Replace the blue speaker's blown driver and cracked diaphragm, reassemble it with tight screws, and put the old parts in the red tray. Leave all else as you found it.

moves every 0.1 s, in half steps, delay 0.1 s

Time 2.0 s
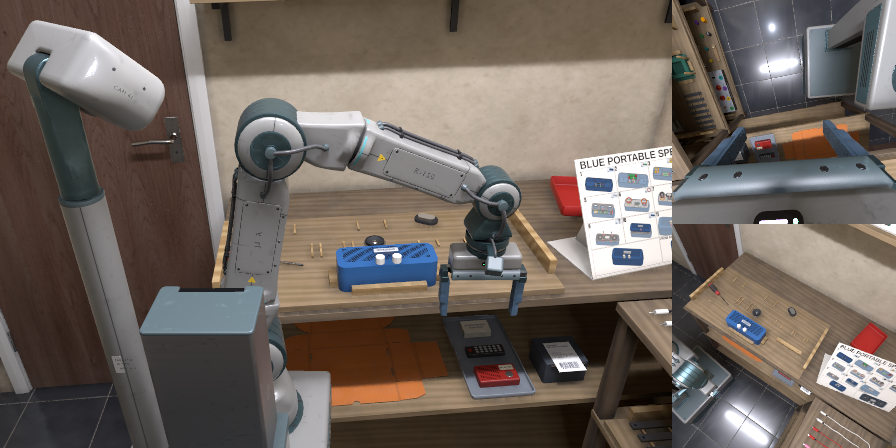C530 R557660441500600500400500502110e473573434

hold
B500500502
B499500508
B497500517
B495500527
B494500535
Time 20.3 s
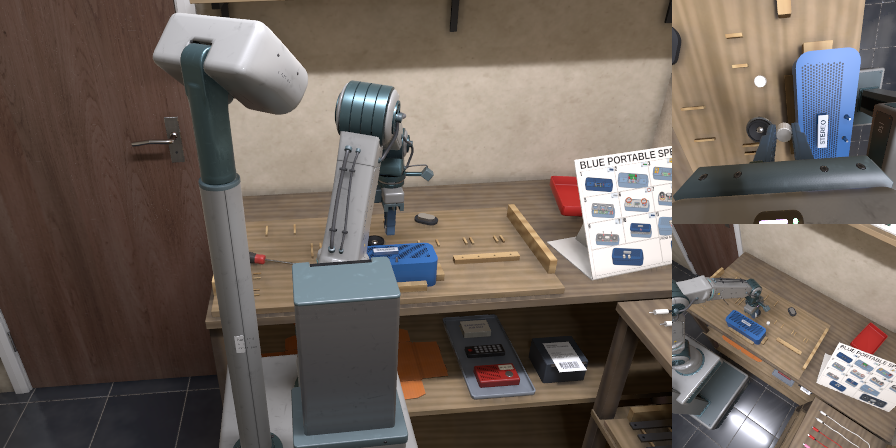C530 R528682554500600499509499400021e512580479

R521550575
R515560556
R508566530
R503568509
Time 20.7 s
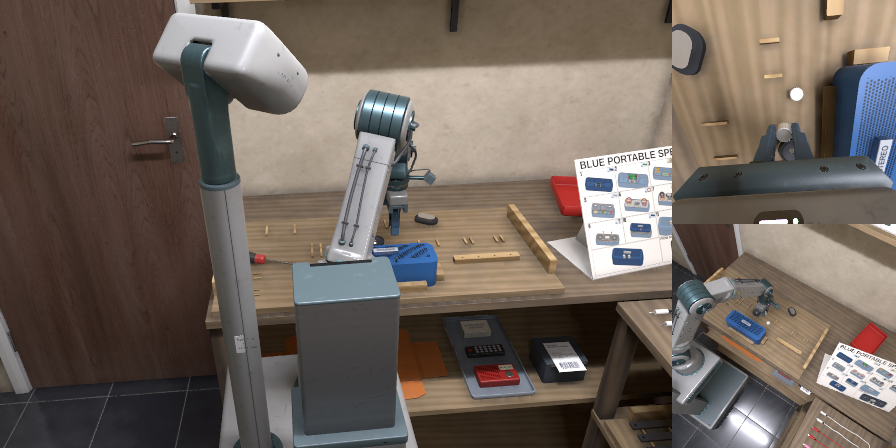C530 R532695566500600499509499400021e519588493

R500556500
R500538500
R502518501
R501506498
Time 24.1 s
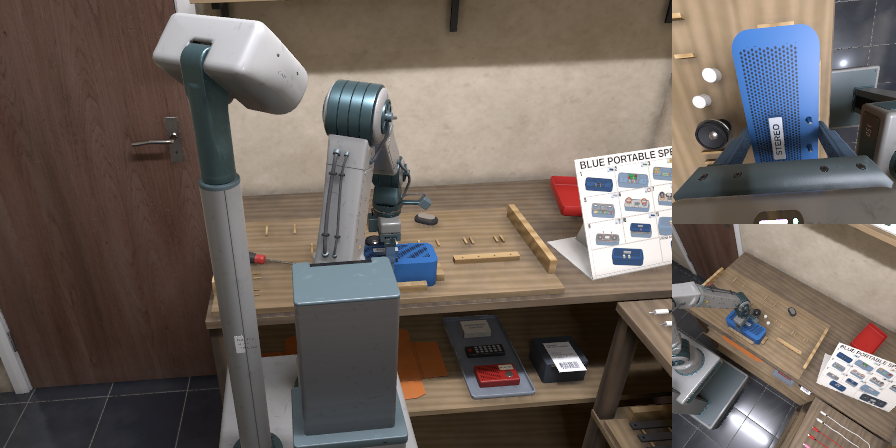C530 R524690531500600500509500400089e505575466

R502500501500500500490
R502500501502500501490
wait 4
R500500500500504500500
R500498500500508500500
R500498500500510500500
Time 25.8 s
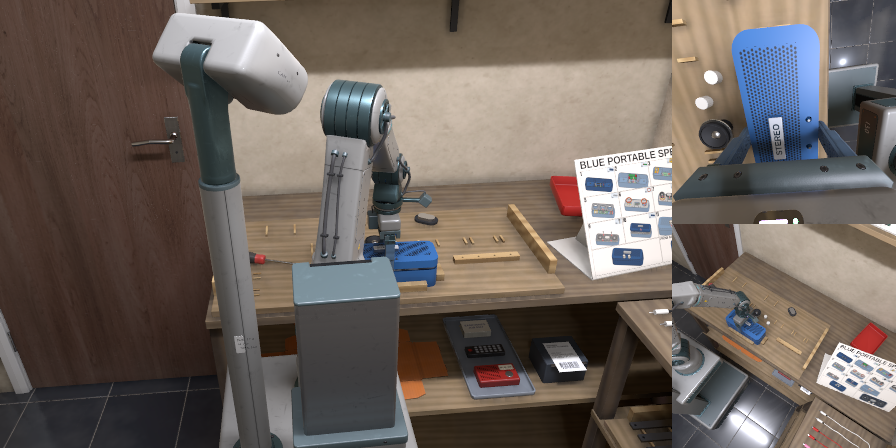C530 R524688531500600500506500400089e504574464

R500496500500494500500
hold
hold
hold
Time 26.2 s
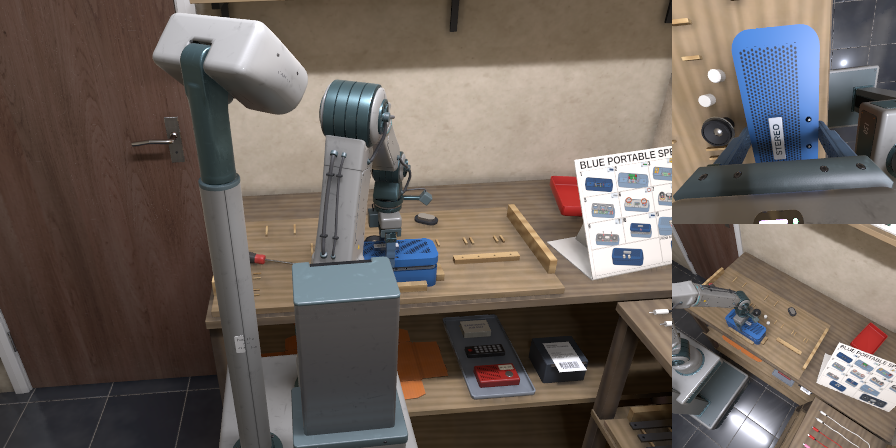C530 R524687531500600500508500400089e504574464

R498474499
R496450502
R489452516
R478470539
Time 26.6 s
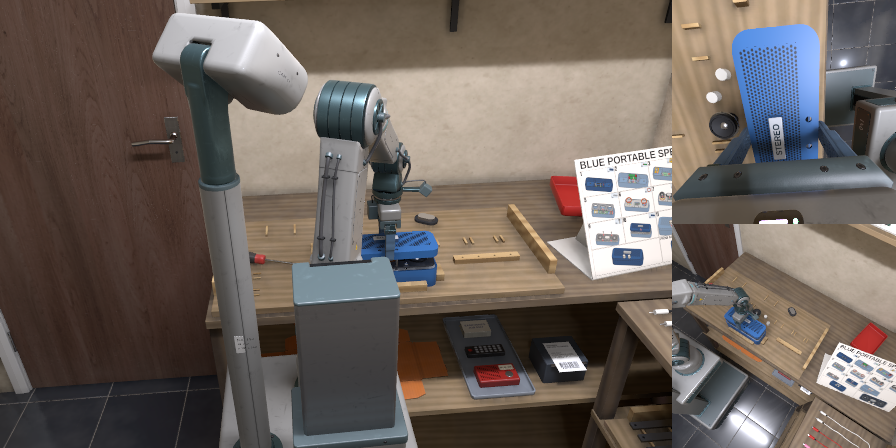C530 R523680532500600500508500400089e501574461

R464488563
R453498579
R450506587
R450512587e526524571
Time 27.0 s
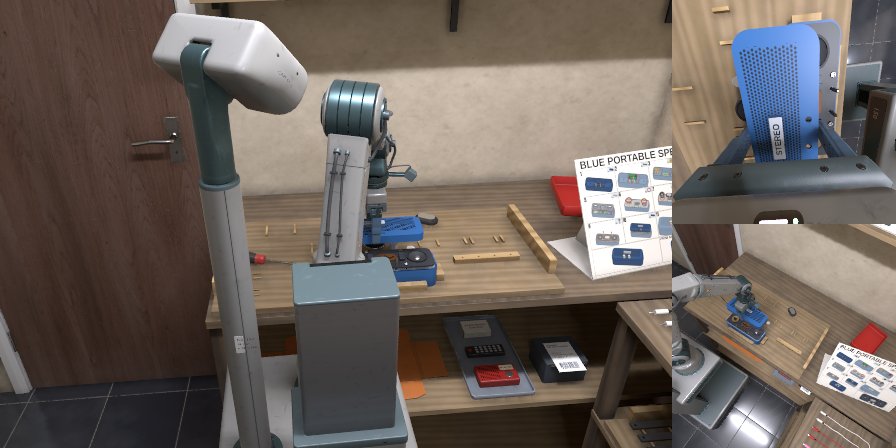C530 R514679548500600499508499400089e505576472

R448516586e524528575
R450518587
R450522587
R449524584
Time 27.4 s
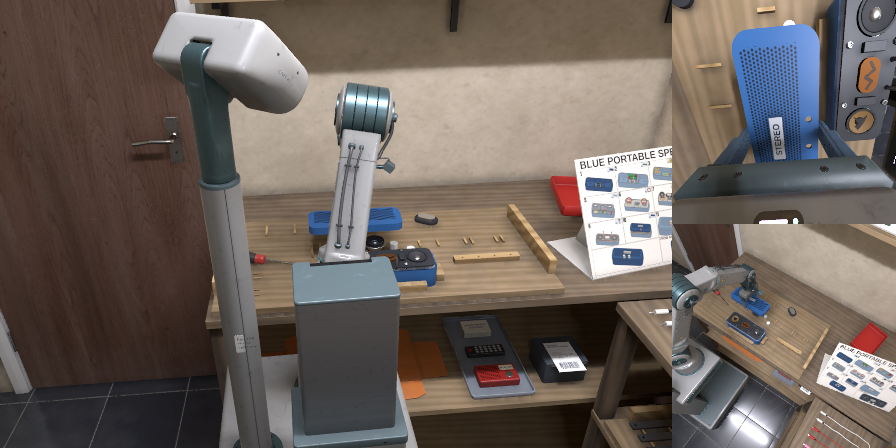C530 R504682565500600499509499400089e508581485

R451528583
R452532584
R455538580
R459544574
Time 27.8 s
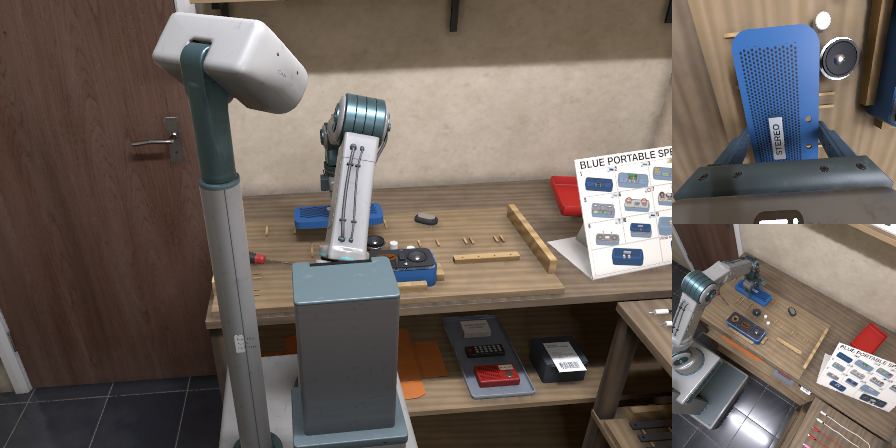C530 R494689583500600499509499400089e507592502

R469548552
R482550529
R495544511
R501534503500502500500
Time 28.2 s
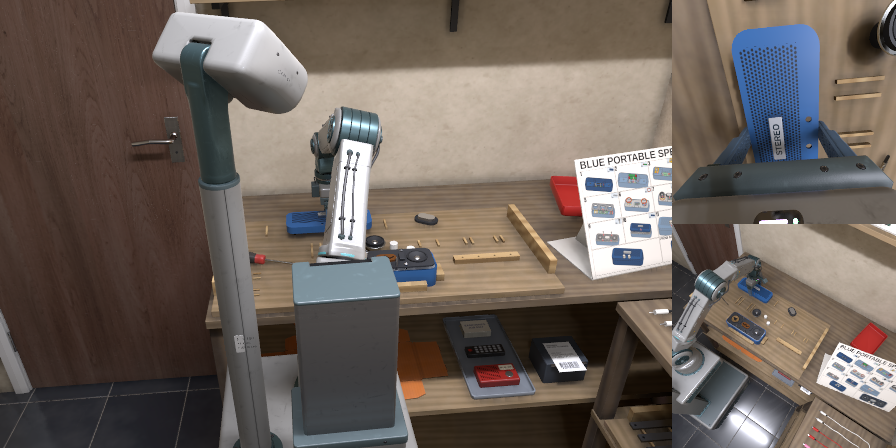C530 R488701593500600500509500400089e505603515

R500518500
R500504500500500500500
hold
hold
R500500500500500500521
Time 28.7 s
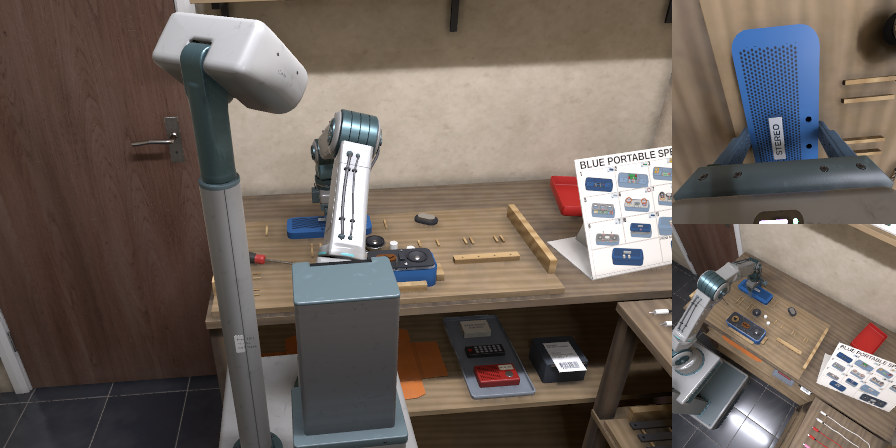C530 R488703593500600499508499400089e505604516

hold
hold
hold
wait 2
R500472500
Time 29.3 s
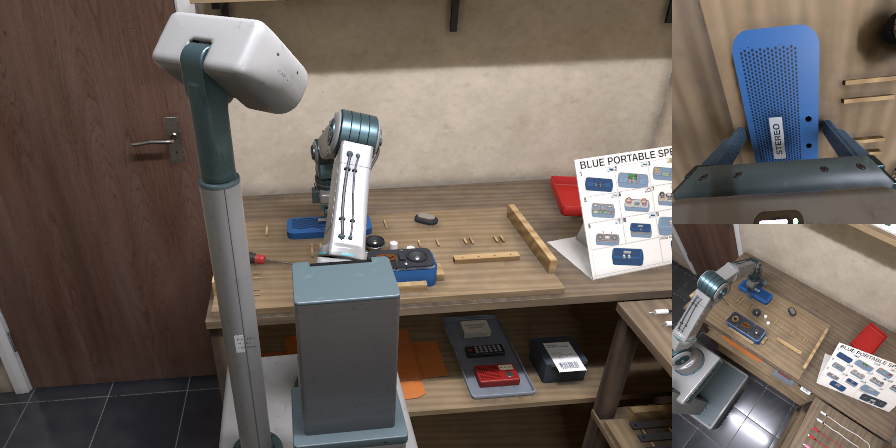C530 R488703593500600499508499400110e505604516

R496444495
R480440484502502494500
R460456470500506486488
R439468458499508480500
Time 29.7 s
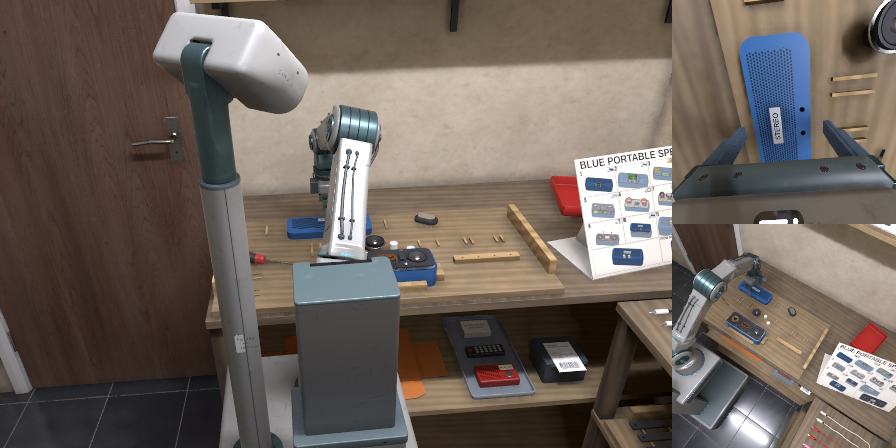C530 R485693591503600500507500400105e500598511

R425476446501510477482
R420482443501510474500
R417488441499510473482
R419492442499512473500
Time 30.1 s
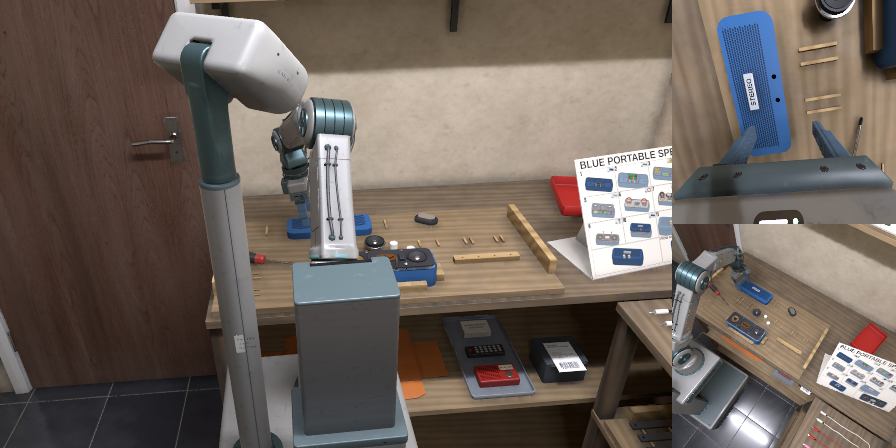C530 R471688581518598500501500400080e489593506

R418492439498512474486
R417494441498510474500
R417496441498510474500
R417496441496510473500
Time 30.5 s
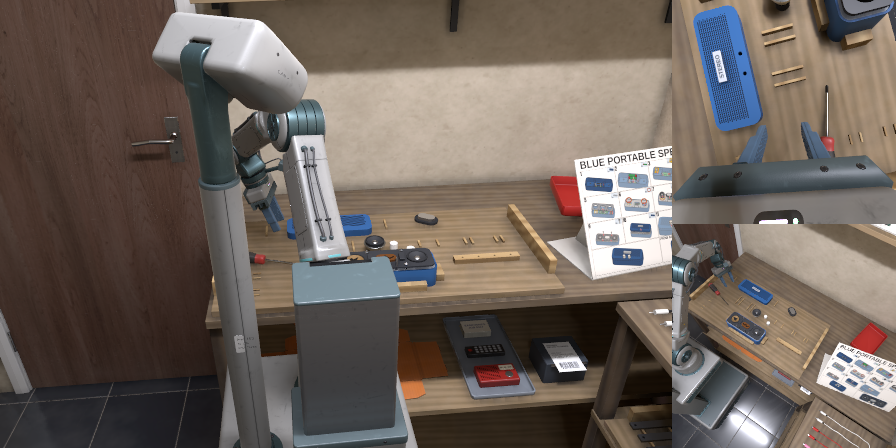C530 R453687568537593497492500400048e475593503

R420496440495510475500
R430500450496510478500
R445500460497508483500
R470500477498504492500
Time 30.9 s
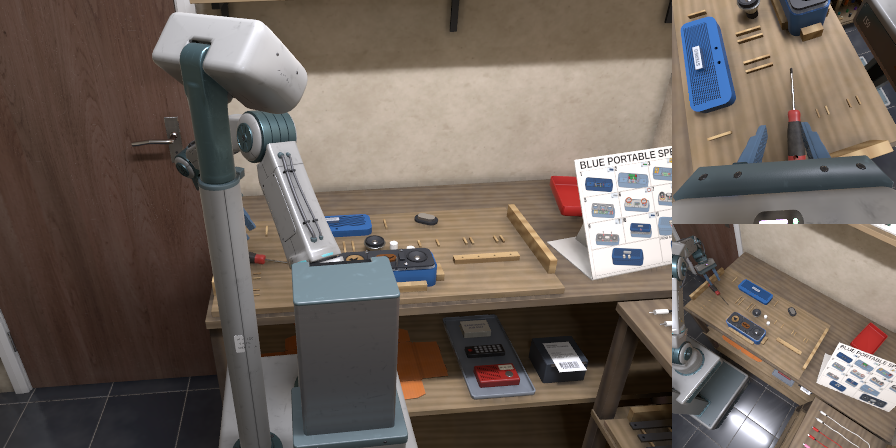C530 R436686556553584492485500401048e460598503

hold
hold
hold
R496522502
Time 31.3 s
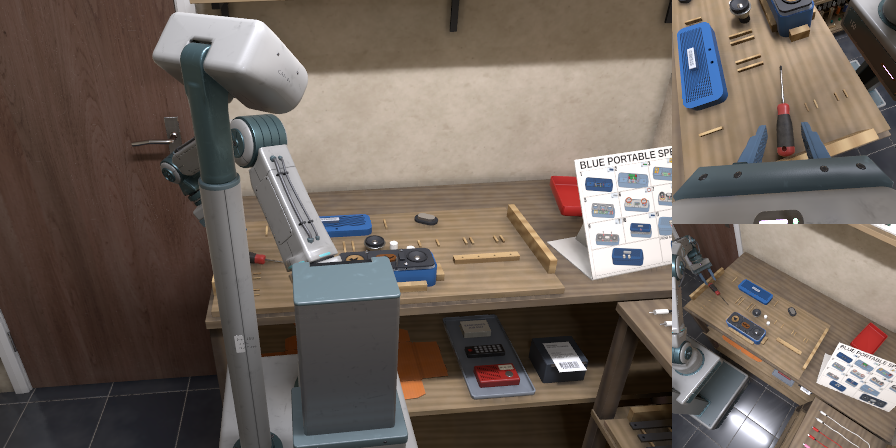C530 R432686553556582490483500401048e457600503

R495542504500502500500
R497546505
R498538503
R500532500
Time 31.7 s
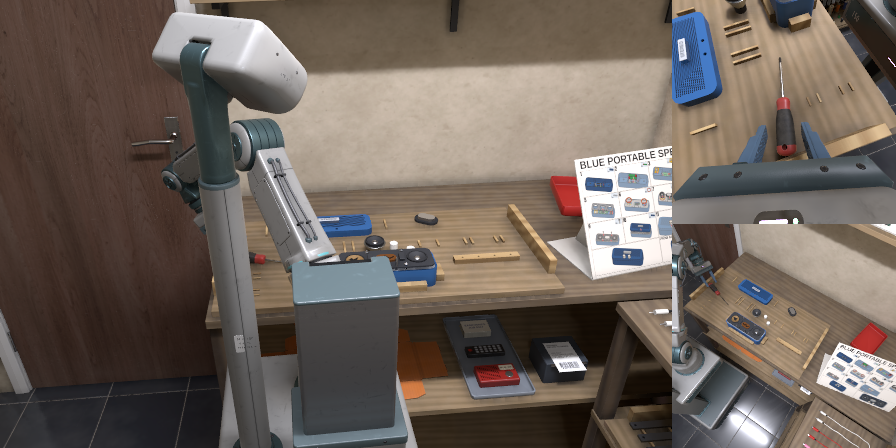C530 R431694554556582490482500402048e455604506

R500530500
R500526500
R500526500
R500516500
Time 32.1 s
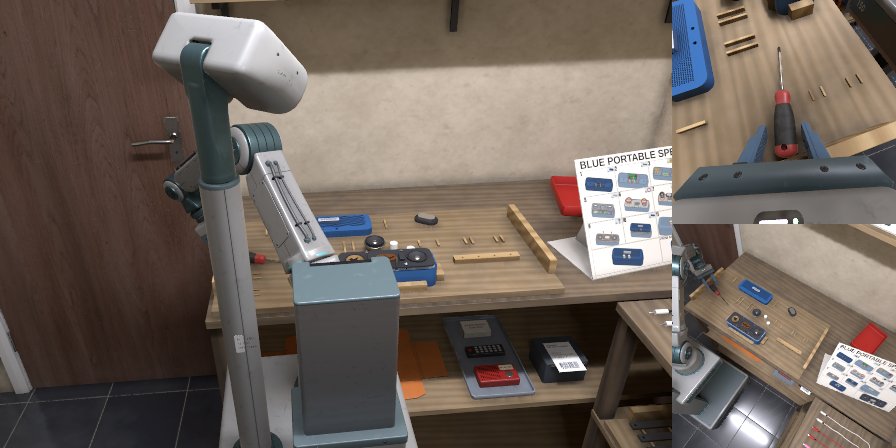C530 R431700554556582490482500402048e453606508

R500506500500500500500
R498504499
hold
R498504499500500500460
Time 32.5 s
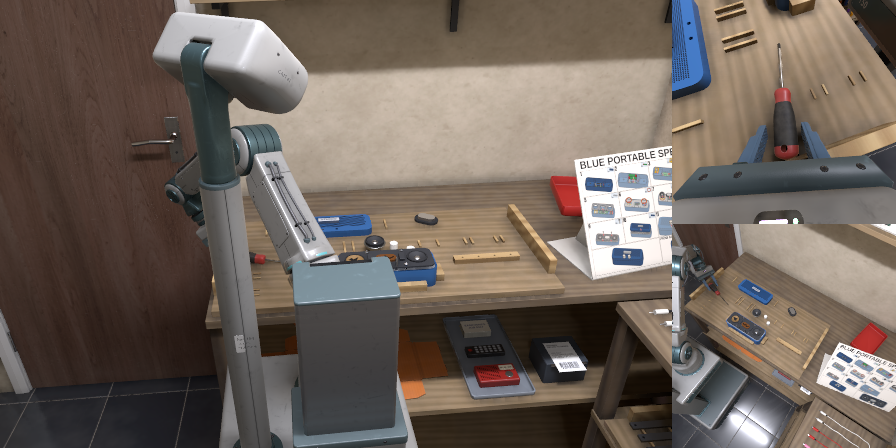C530 R432701554556582489482500402048e454607508

R498504499501500498460
R500502500501500498467
hold
hold
hold
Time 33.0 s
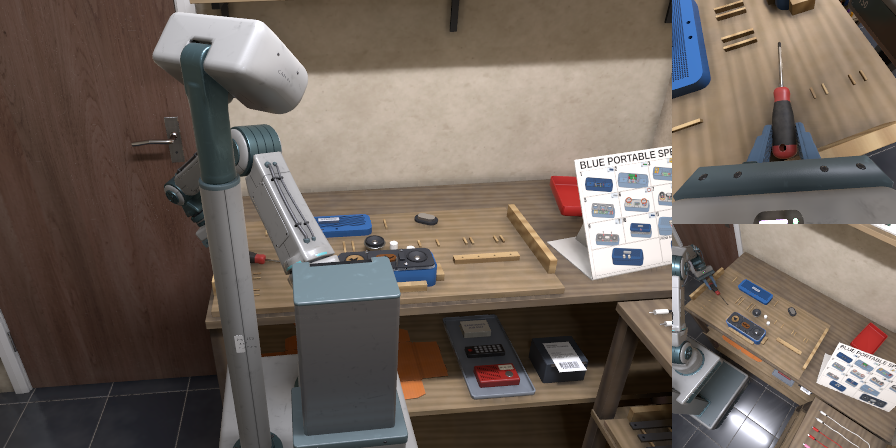C530 R431701553556582490482500402032e453607508

R503468502502502501500
R511434505501506503500
R531414512503514509500
R550416520503522517500
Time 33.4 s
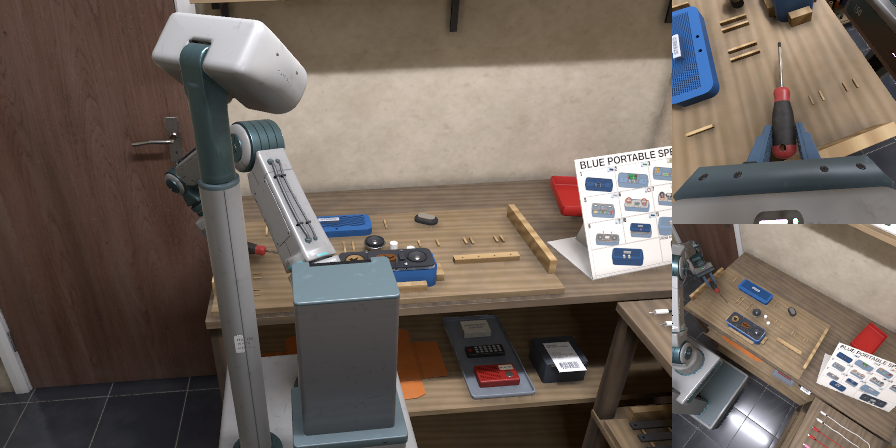C530 R434690555553584488477500403032e458601505

R564424527505528521500
R572432530507530522500
R579440530510532521500
R583446528511534522500
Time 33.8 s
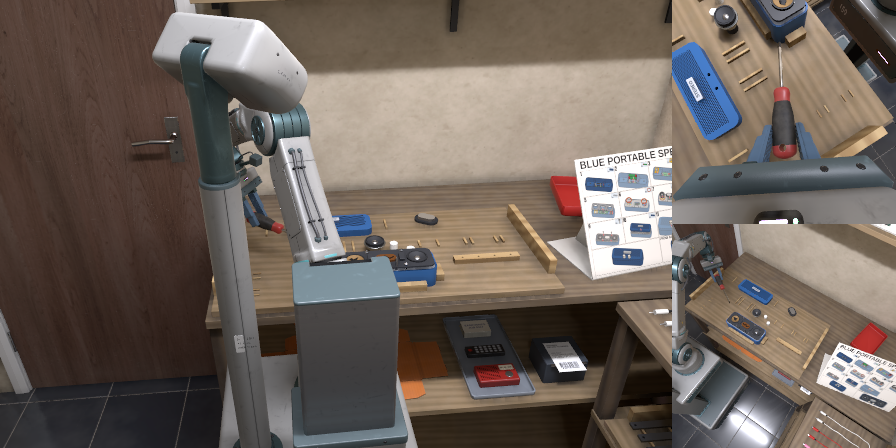C530 R449675561535592483456500410032e473591500

R586452527513536523500
R588454527516536523500
R591458526517536521500
R593460523518536520500
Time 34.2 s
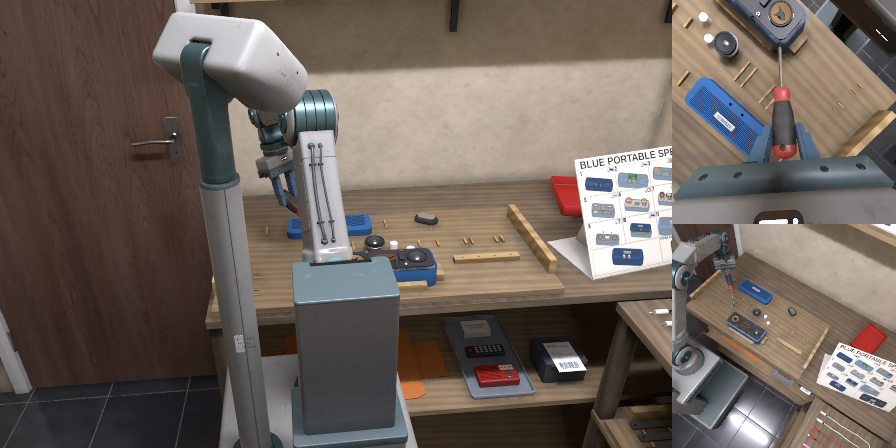C530 R468665567514598487433500426032e486585493

R596464522521536519500
R598466519522538517500
R600468517523540516500
R599472515526540515500
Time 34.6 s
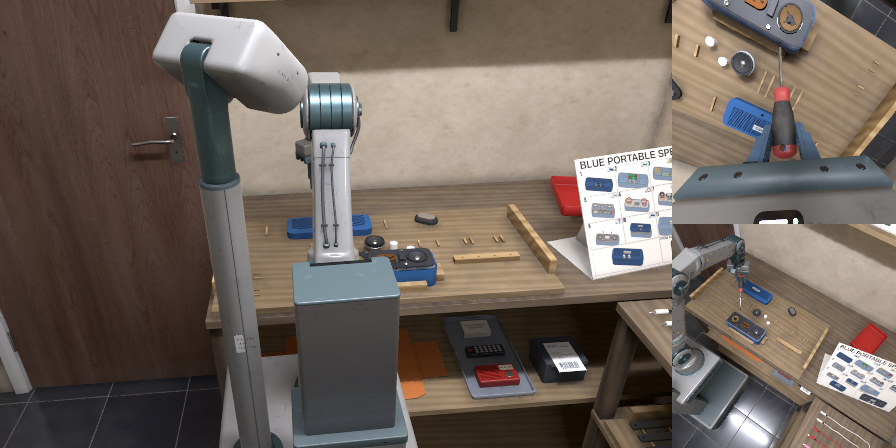C530 R490658571499600502415500448032e495580484

R603474512530540513500
R605478509531540512500
R608484506530542509500
R608490506530542506500
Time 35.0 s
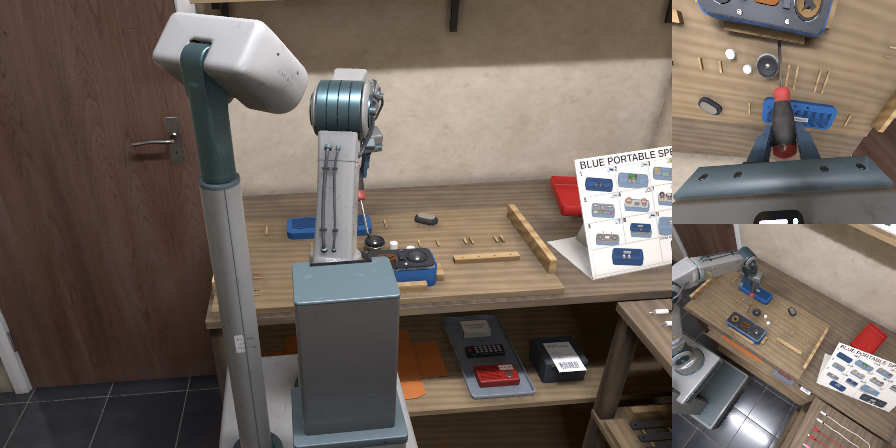C530 R513653573494596526403500477032e499576474

R599504507522530503500
R584520509512516501500
R553538505504506501500
R523548494
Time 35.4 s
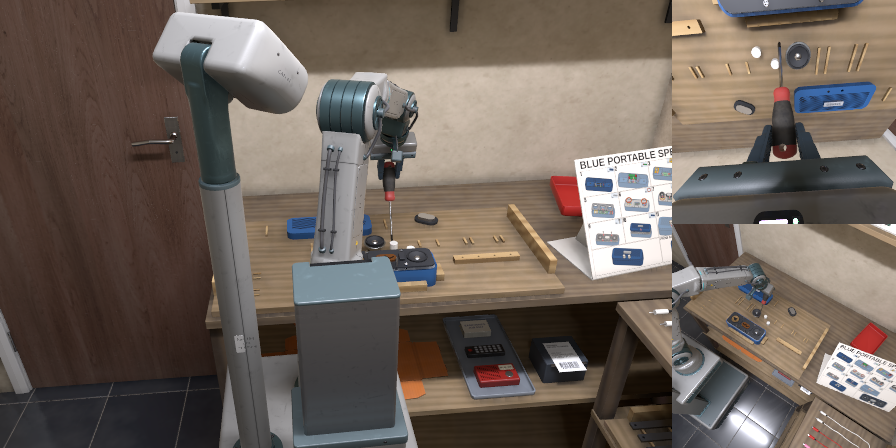C530 R530656575497593537400500491032e502576473

R509550484
R504546481
R500526486
R499508494
